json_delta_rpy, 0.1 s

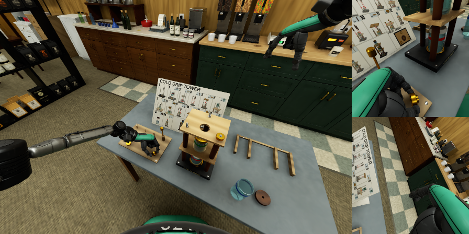R 559 -369 1209, 3 -12 -99, 95 32 -1, 95, tips 15 -9 124, 24 102 126, 6 102 126, -10 40 66, -21 39 60. L 433 117 777, -42 -29 -86, -56 83 -1, 11, tips 15 -28 124, 16 -64 125, 7 -44 68, -10 -40 60, -21 -39 55. Base. Head 0 43. Camera 104 0 1388, 70 0 -72, 0 -100 0

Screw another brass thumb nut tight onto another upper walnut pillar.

{"right": {"grip": 1.00}, "left": {"position": {"x": -0.5, "y": -0.3, "z": 0.4}, "rotation": {"roll": 2.5, "pitch": -3.2, "yaw": 0.2}, "grip": 0.00, "middle": {"middle_x": 0.0, "middle_y": 0.0, "middle_z": -1.4}}}
